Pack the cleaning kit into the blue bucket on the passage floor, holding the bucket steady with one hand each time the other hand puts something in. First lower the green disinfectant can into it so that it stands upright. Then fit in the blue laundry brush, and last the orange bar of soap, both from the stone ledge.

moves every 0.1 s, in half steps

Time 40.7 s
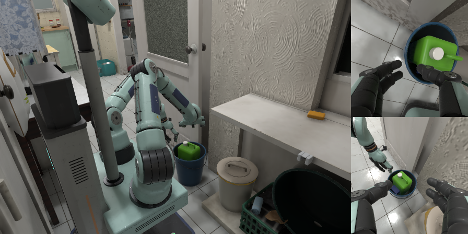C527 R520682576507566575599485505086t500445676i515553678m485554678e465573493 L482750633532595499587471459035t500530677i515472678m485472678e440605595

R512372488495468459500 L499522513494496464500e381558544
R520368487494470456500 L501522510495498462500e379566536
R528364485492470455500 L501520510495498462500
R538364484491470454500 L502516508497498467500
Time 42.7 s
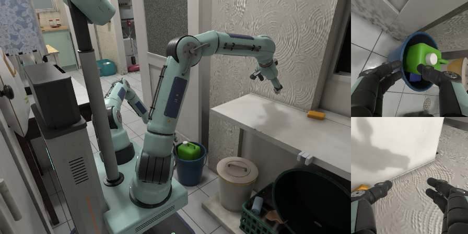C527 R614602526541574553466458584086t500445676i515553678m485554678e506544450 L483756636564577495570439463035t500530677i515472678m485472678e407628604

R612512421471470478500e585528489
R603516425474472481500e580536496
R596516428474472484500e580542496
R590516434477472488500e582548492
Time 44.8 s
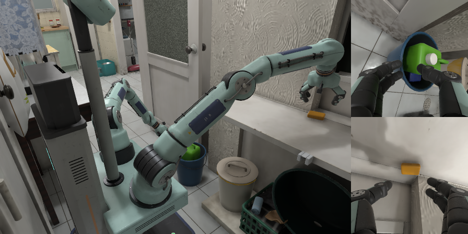C527 R659611492533585541422500563086t500445676i515553678m485554678e552573444 L483756636564577495570439463035t500530677i515472678m485472678e407628604

R499532506500500507500 L506530501
R501548510499498509500 L507542500
R502552508499498509500 L506542501501500498500
R505548508499498506500 L506540501
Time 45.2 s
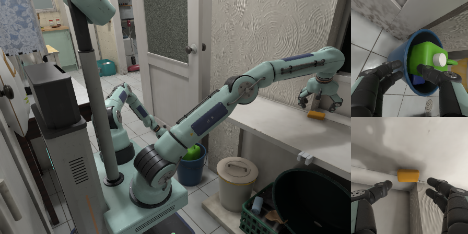C527 R659621494527587541422496562086t500445676i515553678m485554678e555578445 L485765637565576495570438463035t500530677i515472678m485472678e408635604

R508540510500498504500 L507538500
R512538507 L507536500
R514536504 L507536500
R511530505 L507530500
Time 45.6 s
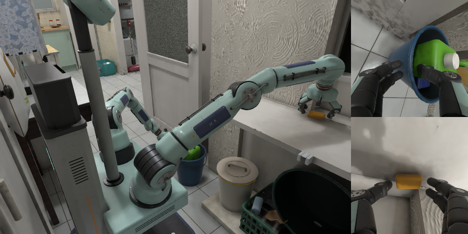C527 R661628495526588541421495561086t500445676i515553678m485554678e558583445 L486772636565576495569438463035t500530677i515472678m485472678e411644603

R510524504 L506524499
R506512501 L503512499
hold
L500500500
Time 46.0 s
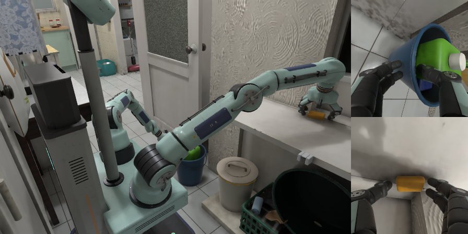C527 R662631496526587541421494561086t500445676i515554678m485554678e560585445 L487775636565576495570438463035t500530677i515472678m485472678e412647603

hold
Rt500502500i500498500m500498500 Lt500498500i500501500m500501500
Rt500506500i500495500m500495500 Lt500495500i500504500m500504500
Rm500495500
R502504501t500505500i500495500m500495500 Lt500495500i500504500m500504500
Rt500505500i500494500m500495500 Lt500495500i500504500m500504500
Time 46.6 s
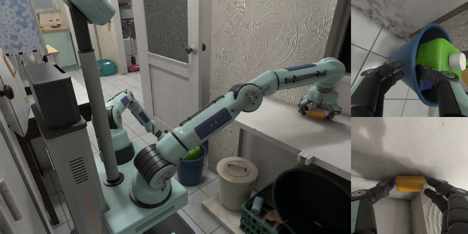C527 R662631496525587541421494561078t500450676i515553678m485550678e560586445 L487775636565576495570438463027t500525677i515475678m485475678e411647603

Rt500505500m500495500 Lt500495500i500504500m500504500
Rt500505500m500495500 Lt500495500i500504500m500504500
Rt500505500m500495500 L500500500t500495500i500504500m500504500
Rt500499500i500495500m500500501 Lt500495500i500504500m500504500
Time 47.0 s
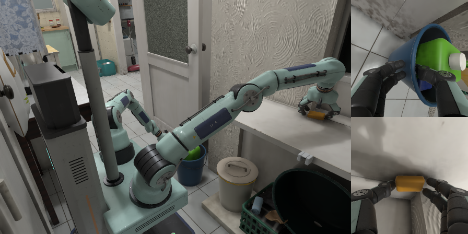C527 R662631496525587541421494561070t500455676i515552678m485545678e560586445 L487775636565576495570438463016t500519677i515480678m485480678e411647603

Lt500495500i500504500m500504500
Lt500501500i500504500m500504500
Ri500495500m500499499 Lt500501500i500504501m500504501
Li500504501m500504501
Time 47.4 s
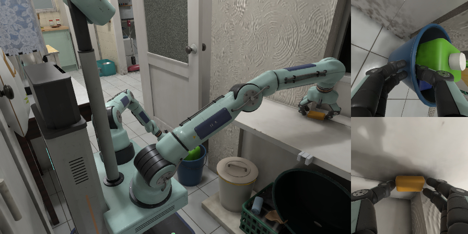C527 R662631496525587541421494561072t500454676i515551677m485546679e560585445 L487775636565576495570438463010t500517677i515484678m485484678e412647603

Ri500495501 Li500505500m500504500
Li500506500m500500499
Li500506500
Ri500495500 Lt500496499i500502499m500504499
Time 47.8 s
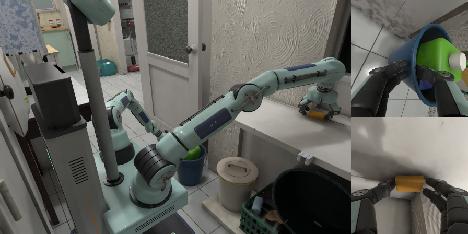C527 R662631496525587541421494561071t500454676i515550678m485545678e560585445 L487775636565576495570439463007t500518677i515490679m485486678e411647603

Rt500503500i500497500m500498500 Lt500490497i500505497m500509498
Rt500510499i500492499m500493499 Lt500485494i500509495m500512496
Rt500516498i500488499m500488499 Lt500487495
R501502498t500515498i500486499m500487499 Lt500487494i500510496m500512495
R493490496t500515497i500487499m500483498 Lt500486494m500513495
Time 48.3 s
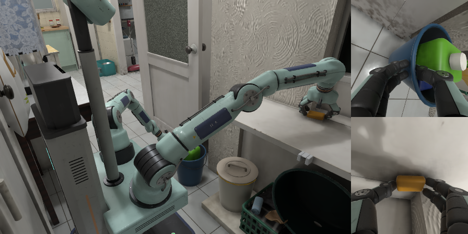C527 R662631496525587541421494561065t500458676i515547678m485545678e559585445 L487775636564577495570439463003t500515676i515491678m485487678e412646603

R484474492t500515497m500482497
R476454490
R472448488t500516497
R477458488
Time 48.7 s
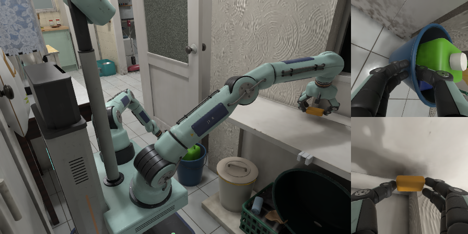C527 R658624494526587541421495562064t500458676i515545678m485544678e554577444 L487775636564577496570440463003t500515676i515491678m485487678e412646603

R484470492
R492486497
hold
hold
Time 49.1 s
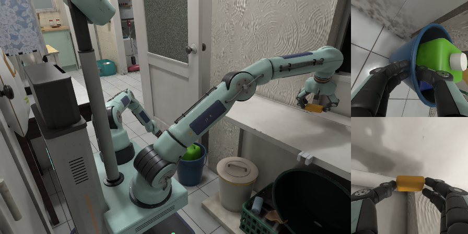C527 R655620493526587541421495561064t500458676i515545678m485544678e552574444 L487775636564577496570440463003t500515676i515491678m485487678e412646603

hold
R481488507e474478512
R461478518499500497500e449450518
R437464534501500494500e425428515
